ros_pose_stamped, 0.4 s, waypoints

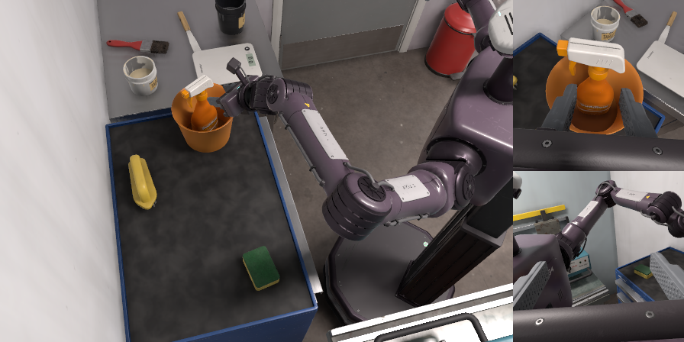R 348 -114 443, -33 94 -7, 94 33 -5, 110. L 641 226 235, 78 -16 -61, -20 -98 1, 46. Camera 173 848 1143, 26 -45 -86, -86 -52 1
right_pose: {position: {x: 0.3482, y: -0.1143, z: 0.4435}, orientation: {x: -0.438, y: -0.586, z: -0.381, w: 0.566}}
right_gripper: {position: 0.1100}
left_pose: {position: {x: 0.6410, y: 0.2261, z: 0.2353}, orientation: {x: 0.892, y: -0.087, z: 0.441, w: 0.048}}
left_gripper: {position: 0.0455}

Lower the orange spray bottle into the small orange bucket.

right_pose: {position: {x: 0.3496, y: -0.1143, z: 0.4433}, orientation: {x: -0.438, y: -0.586, z: -0.381, w: 0.566}}
left_pose: {position: {x: 0.6271, y: 0.2290, z: 0.2624}, orientation: {x: 0.893, y: -0.089, z: 0.438, w: 0.045}}
left_gripper: {position: 0.0856}
